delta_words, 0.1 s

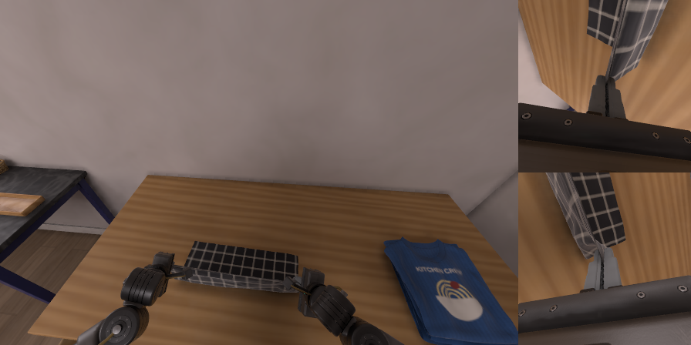R 128 693 252, -18 80 57, 20 -54 82, 2. L -306 694 302, -13 80 59, -16 57 -81, 2. Base. Head 7 41. Camera 1649, 0 66 75, 100 0 0

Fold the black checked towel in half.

R right 1 away 6 tipnear 2 cw 1 tipright 1 close 2 L right 4 up 3 away 9 tipnear 2 cw 1 tipright 1 close 2 B500500500
